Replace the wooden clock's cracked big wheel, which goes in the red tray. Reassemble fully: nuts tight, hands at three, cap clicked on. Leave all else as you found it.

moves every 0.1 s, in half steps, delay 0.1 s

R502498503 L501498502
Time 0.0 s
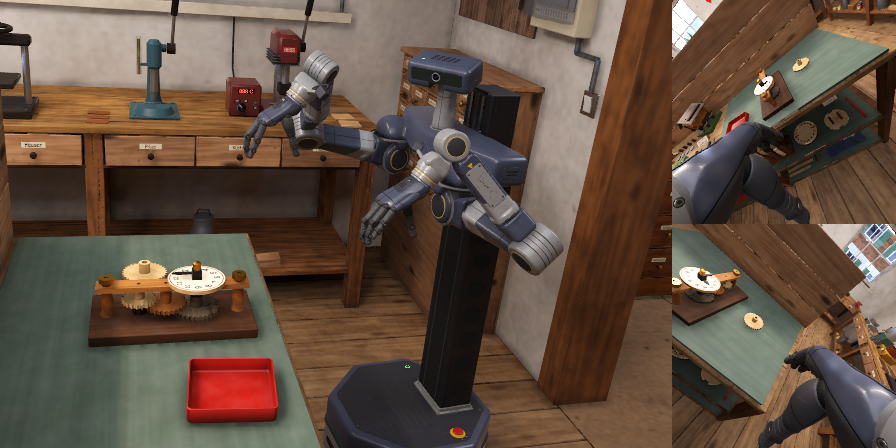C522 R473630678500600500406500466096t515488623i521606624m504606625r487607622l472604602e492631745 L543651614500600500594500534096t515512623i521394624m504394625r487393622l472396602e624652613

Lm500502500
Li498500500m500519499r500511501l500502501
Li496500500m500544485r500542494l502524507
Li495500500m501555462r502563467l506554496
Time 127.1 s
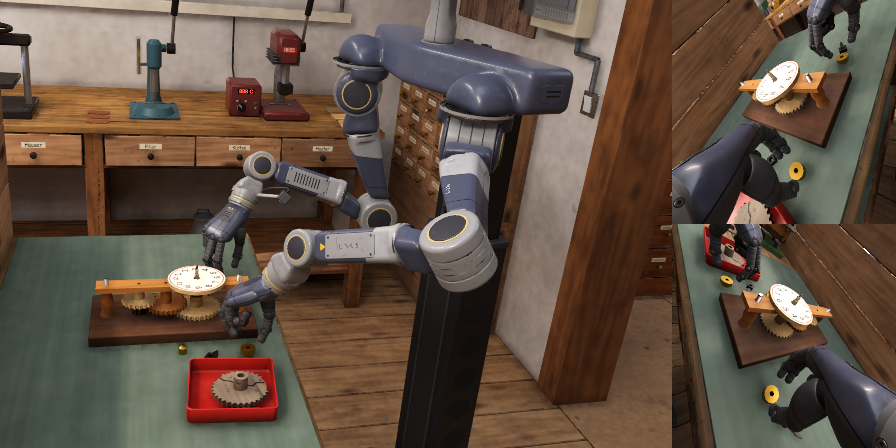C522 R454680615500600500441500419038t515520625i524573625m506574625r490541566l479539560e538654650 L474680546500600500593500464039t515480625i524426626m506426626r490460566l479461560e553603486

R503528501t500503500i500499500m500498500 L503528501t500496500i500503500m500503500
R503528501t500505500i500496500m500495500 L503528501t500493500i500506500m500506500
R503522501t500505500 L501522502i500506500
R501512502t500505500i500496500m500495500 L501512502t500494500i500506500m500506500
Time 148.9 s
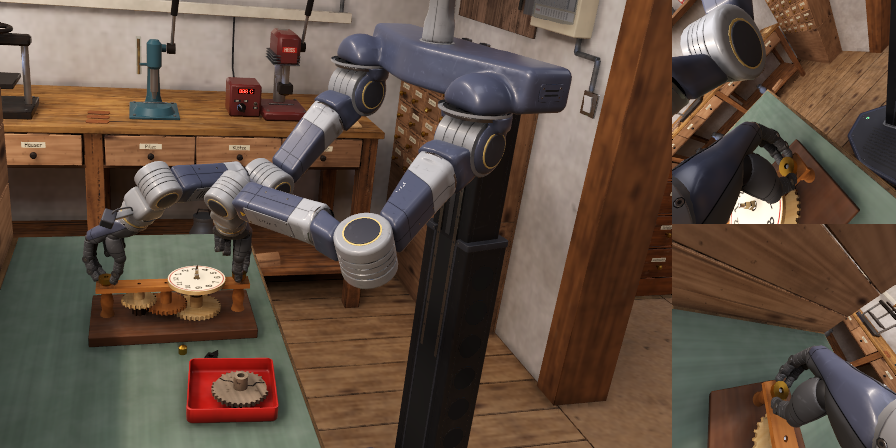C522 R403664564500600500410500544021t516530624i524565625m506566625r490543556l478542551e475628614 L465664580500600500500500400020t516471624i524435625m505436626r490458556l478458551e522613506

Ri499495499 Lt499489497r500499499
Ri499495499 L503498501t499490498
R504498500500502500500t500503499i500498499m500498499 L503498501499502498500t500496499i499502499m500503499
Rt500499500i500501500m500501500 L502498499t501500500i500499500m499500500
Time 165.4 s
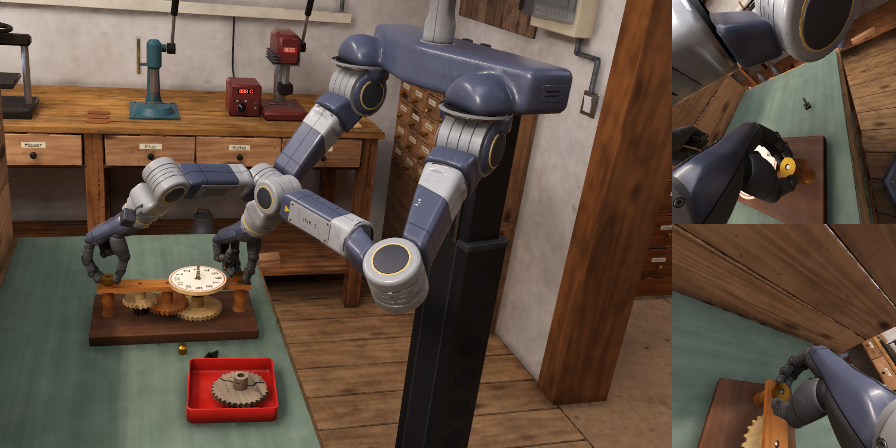C522 R403664564500600500402500518020t516529624i523563625m506565625r490543556l478542551e476633621 L465665579500600500573500432021t515472624i524436625m506437625r490459563l479461557e534622503

L503498501500514500500t503489497m500503499r500500497
L506498499500526500500t503488497i499507498l500500498
L506498499498532501500t502489497r500500497l500500498
L506500499500534500500
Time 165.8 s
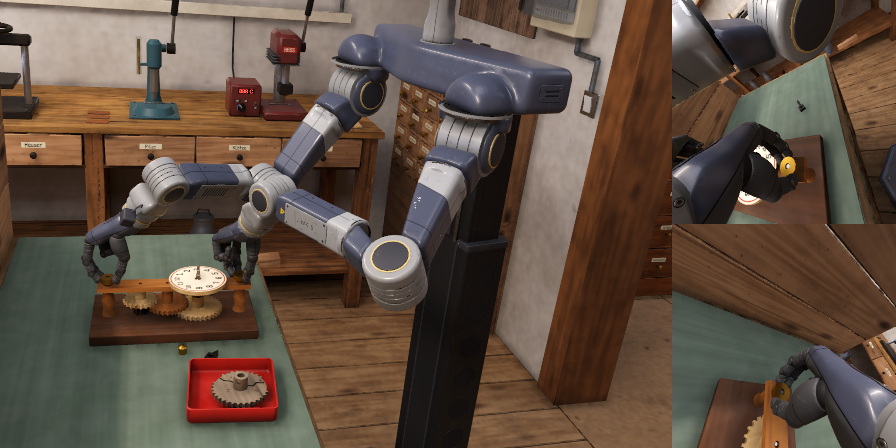C522 R403665564500600500402500518020t516529624i523563625m506565625r490543556l478542551e476633621 L466664579500600500561500421021t517471624i524435626m506436625r490460560l479461555e534619502

Rt501512497i500496499 L505498502500522500500t500488496i498509497m500505498r500499497l500499498
L505498502500508500500t499486496i498510497m500506498l500499498
Lt498486496r500499498l500499498
Rt501510497i499497499m500493497
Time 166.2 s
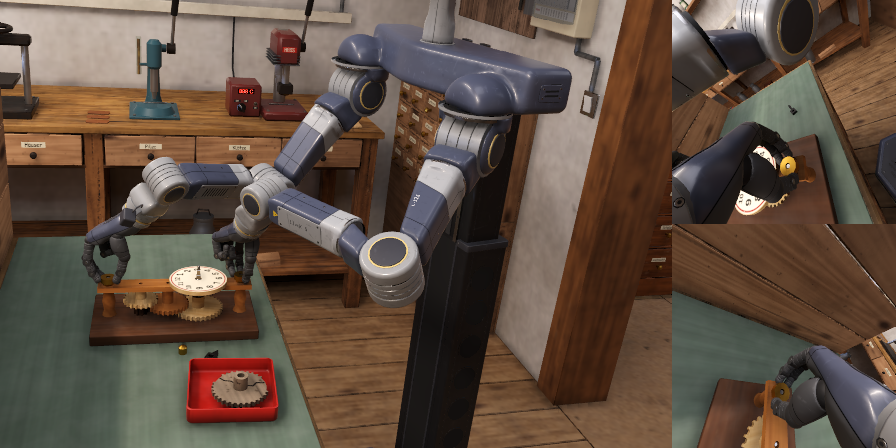C522 R403664564500600500402500518020t515528624i523562625m506565625r490543556l478542551e476633621 L466665579500600500553500415021t518471624i524435626m506437625r490458557l478459552e533619502

Rt501506499i500499500m500495499 Lt498488497i499508498m500504498r500499499
Rt500502500m500498500 L504498503500502500500t499496499i500503499m500502499
R501498502500502500500t500499500i500501500m500501500 Lt500501500i500499500m500499500r500500501l500500501
Rt500499500i500502500m500502500 L504498503500502500500t500502500i500498500m500498500r500501501
R503496501t500498500i500504500m500504500 L504496503t500503500i500496500m500497500
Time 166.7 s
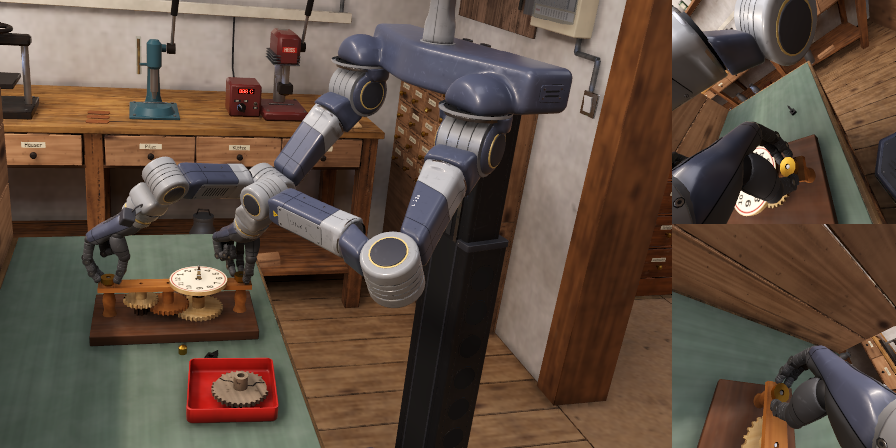C522 R403664564500600500402500519024t515526624i523563625m506566625r490543556l478542551e475633621 L466664579500600500552500415024t518473625i524434626m506435625r490458557l478459552e533619502

R503486501t500497500i500505500m500504500 L501484502t500504500i500495500m500496500
R503472501t500499500i500502500m500501500r500499502l500499501 L501470502t499501500i500497500m500498500r500500502l500500501
R502462504i500502500r500497503l501497503 L502462499t498500500i500499500m500499500r500502503l501501504
R506460508r500498506l501498505 L501462493500498500500i500501500r500501506l500501503
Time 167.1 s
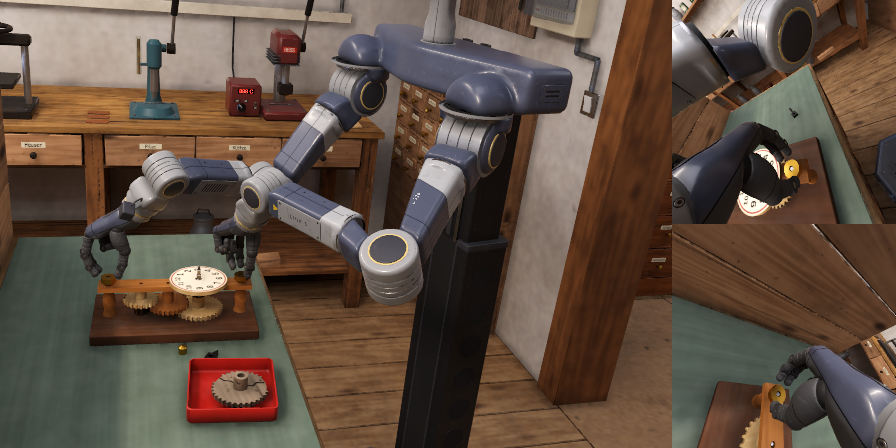C522 R403659564500600500402500519028t515524624i524567625m506568625r490541558l478540552e474632620 L466659579500600500552500415030t517476625i524430626m506432625r490459559l478460554e532617501

R527472536500488500500m500501500r500499504 L491474455500476500500t498500500l500500503e519484479
R552488568500472500500m500501500r500500503l500500502 L482490411500448500500l500500502
R565500586500464500500r500500502l500500502 L478498390500436500500t499500500r500500502
R567500585500464500500r500500502 L480502394500436500500m500499500r500500502l500500502
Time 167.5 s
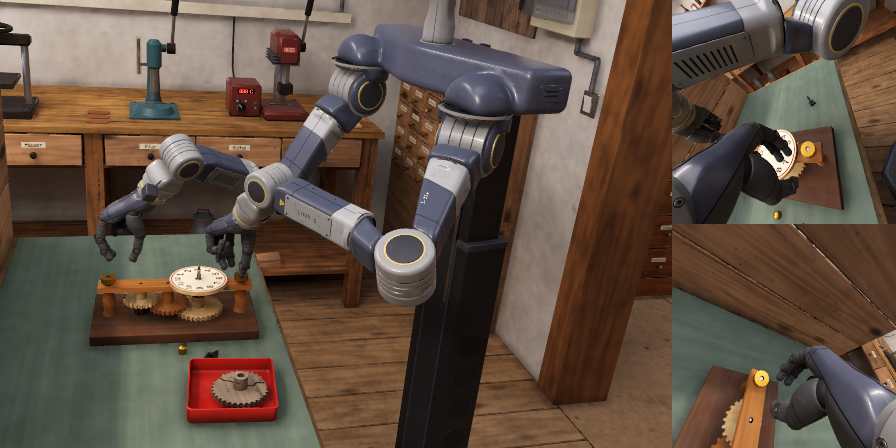C522 R412656576500600500400500502029t515525624i524568625m506569625r490540562l478539556e481642631 L462656563500600500576500435029t515475625i524431626m506432625r490460564l478460557e541616496

R564500582500466500500r500500502 L480514403497442499500
R562502583502466499500r500500502l501500502 L482540415497452499500e538518499
R561506581502466499500r500500502 L486566431500462500500l501501501e535528507
R563512580501466497500r500500502 L489584452500474500500e529538517
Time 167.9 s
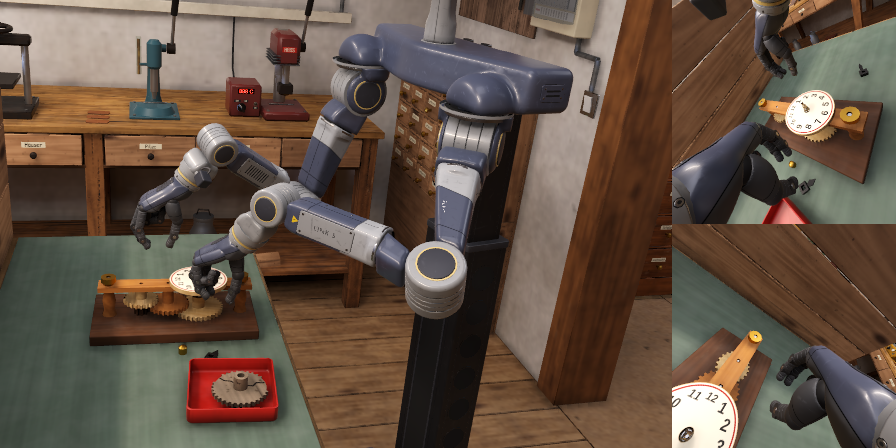C522 R425656594499600500403499477029t515525624i524568625m506569625r490540565l479539559e495651645 L458664544500600500595500467030t515475625i524431626m506431625r490460566l478460559e550620495

R563520580501466497500l500500501 L494586470498482501500e520538521
R559532578500468500500 L499566485
R555542573500472500500 L502540495
R553550570500474500500 L502518499
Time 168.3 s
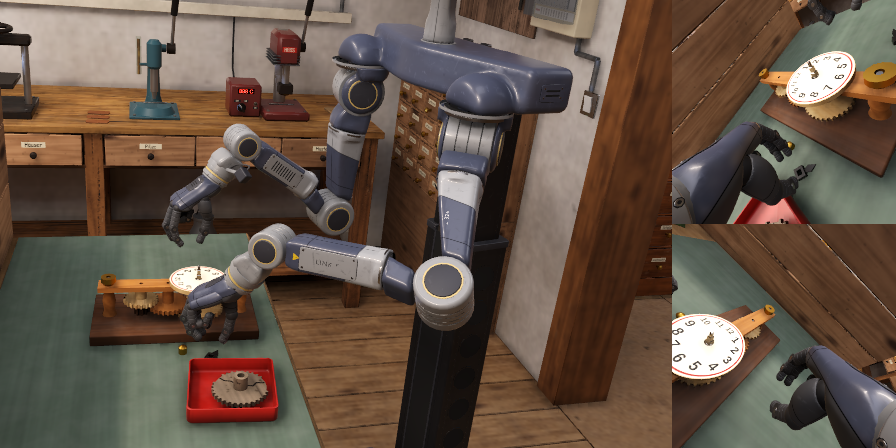C522 R438662610500600500411500455029t515525624i524568625m506569625r490540566l479539559e517656652 L458679539500600500597500475030t515475625i524431626m506431625r490460566l479461559e553626499

R551556566502474499500 L501504502
R547560562502474499500
R539556550500476500500
R524548530500486500500
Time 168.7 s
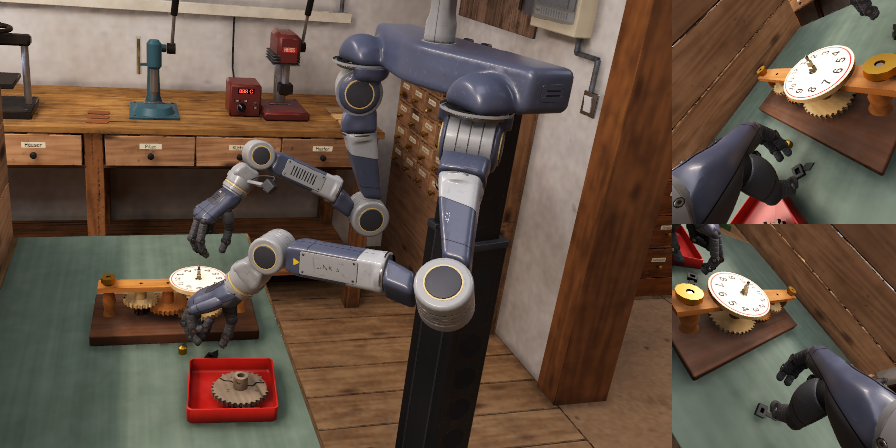C522 R448675623500600500421500439029t515525624i524568625m506569625r490540566l479539559e536654652 L458680539500600500597500475030t515475625i524431626m506431625r490460566l479461559e553627499

R512534514
R503516505 L501500502500498500500
hold
hold
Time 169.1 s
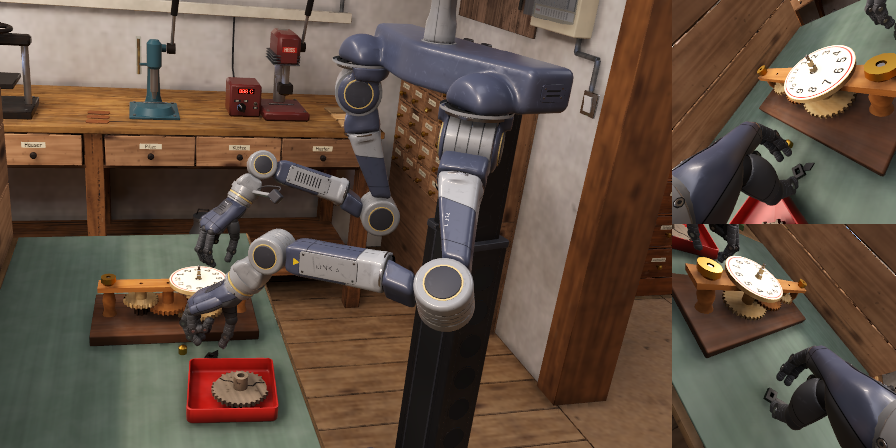C522 R449679625500600500422500437029t515525624i524568625m506569625r490540566l479539559e539653651 L457680539500600500597500476030t515475625i524431626m506431625r490460566l479461559e553627499

hold
L503498501
hold
R501500502
R499502503
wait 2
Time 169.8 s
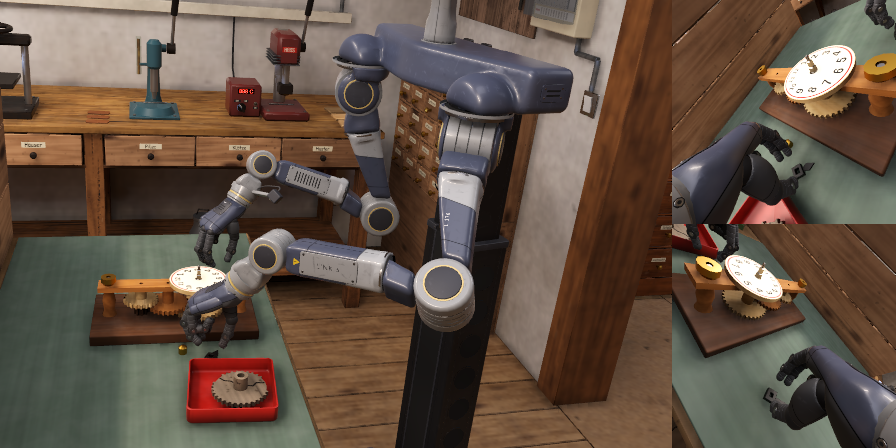C522 R449680625500600500422500437029t515525624i524568625m506569625r490540566l479539559e539653651 L458680539500600500597500476030t515475625i524431626m506431625r490460566l479461559e553627499

L501506502500502500500
L500516500500504500500
L500526500500504500500
L501530502t500495500i500505500m500503500
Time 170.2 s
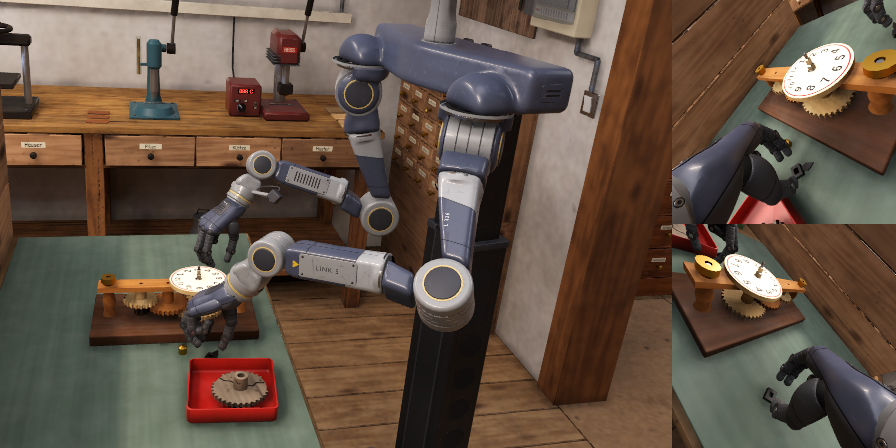C522 R449680625500600500422500437029t515525624i524568625m506569625r490540566l479539559e539653651 L457682539500600500597500474030t515475625i524431626m506431625r490460566l479461559e553628500

L501526502i500506500m500504500
L503520501t500495500i500506500m500504501
L503510501t500495500i500506500m500504500
Lt500496500i500506500m500505500
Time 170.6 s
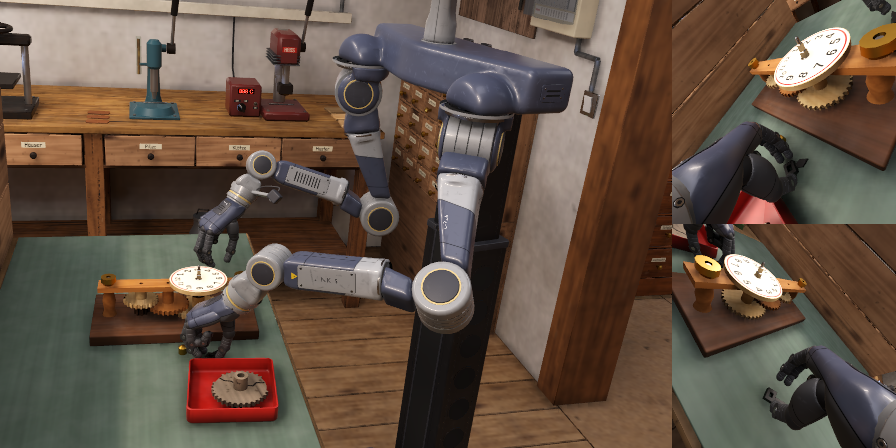C522 R448680625500600500422500437029t515525624i524568625m506569625r490540566l479539559e539653651 L457687539500600500596500474020t515470625i524437626m506435626r490460566l479461559e554629501

Lt500495500i499507500m500506500
Lt500500499i499501499m500502500
Lt500494498i499504498m500501499
Lt501488497i499505498m500502498r500499498l500500498
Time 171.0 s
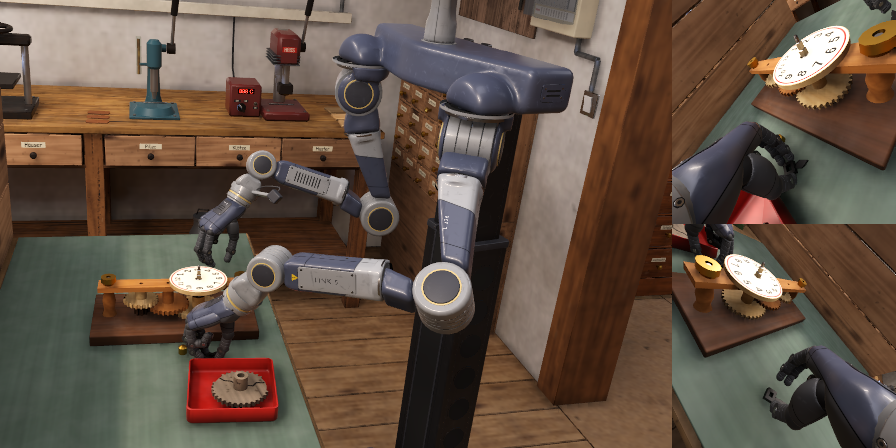C522 R449680625500600500422500437029t515525624i524568625m506569625r490540566l479539559e539653651 L457687539500600500596500474017t515471625i524440626m506438626r490460566l479461559e554629501

L501500502t501485496i499507498m500504498r500500497
Ll501500497
Lm500505498r500500497
Lt502488497r500500497l501499498
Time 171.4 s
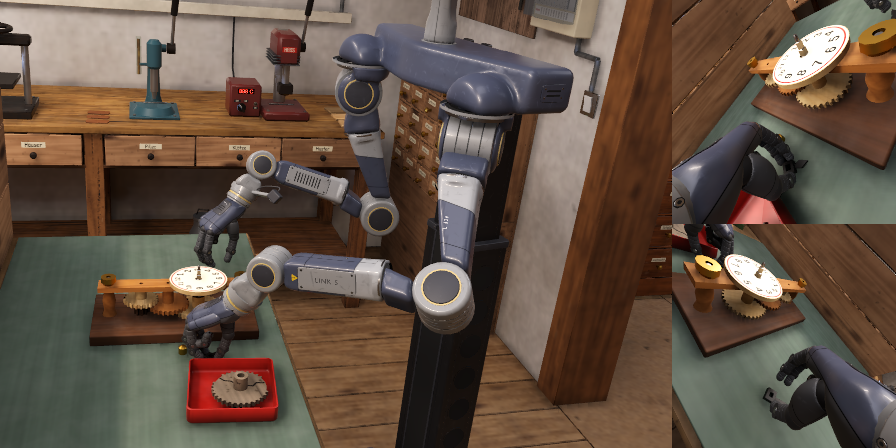C522 R449680625500600500422500437029t515525624i524568625m506569625r490540566l479539559e539653651 L457687539500600500596500474015t514468624i524440626m506438625r491460563l479461557e554629501

Ll500500498
L501498502r499500497l500500498
L501484502
L502464504r500499497l500499498e495484487
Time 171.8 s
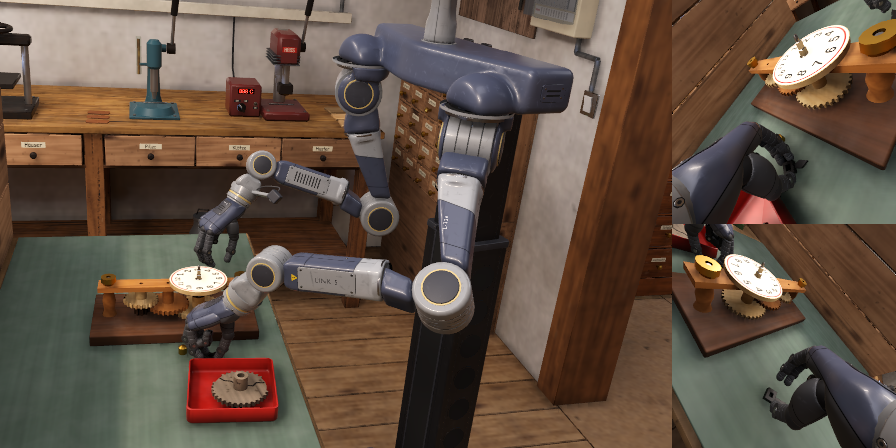C522 R448680625500600500422500437029t515525624i524568625m506569625r490540566l479539559e539653651 L457686539500600500596500474015t514468625i524440626m506438625r490460559l479461554e554629501

L499434507500498500500e489476483
L497412513500494500500e482472482
L496400518500492500500t503488496r499499498l500499498e474468484
L492398524500492500500e464466487
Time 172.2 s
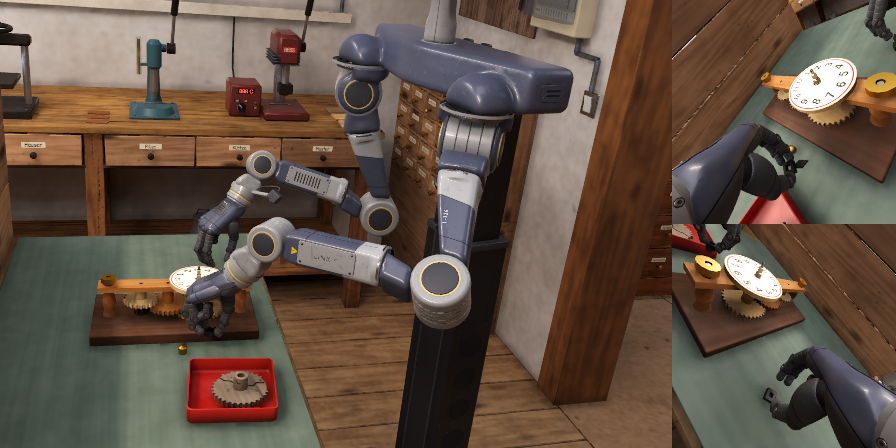C522 R449680625500600500422500437029t515525624i524568625m506569625r490540566l479539559e539653651 L456669541500600500597500477015t515468625i524440626m506438625r490459557l479459552e550623497

L487404540500488500500e446468496
L481416556500482500500r500498499l500499500e429470506
L474440578500470500500e412480529
L468466592500460500500e396488552
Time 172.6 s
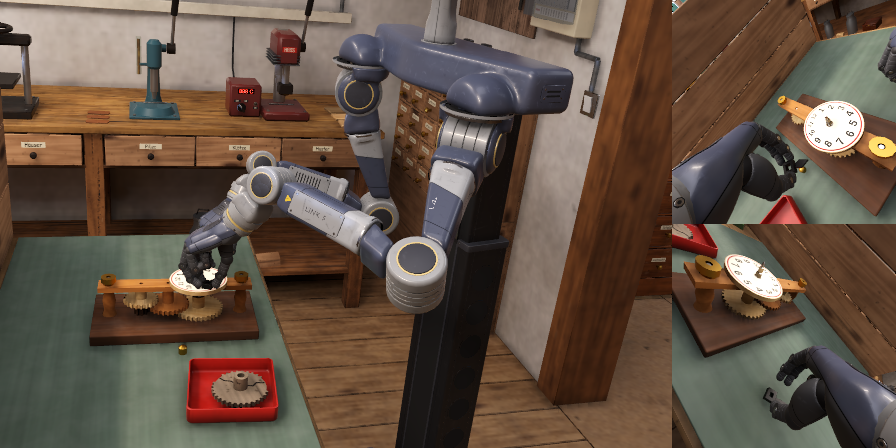C522 R449680625500600500422500437029t515525624i524568625m506569625r490540566l479539559e539654651 L452652553500600500600500491015t515468624i524440626m506438625r490457556l478458551e536617499

L466484598500456500500e394492569
L468494592500460500500e404494577
L476498573500470500500e430494566
L486500547500480500500
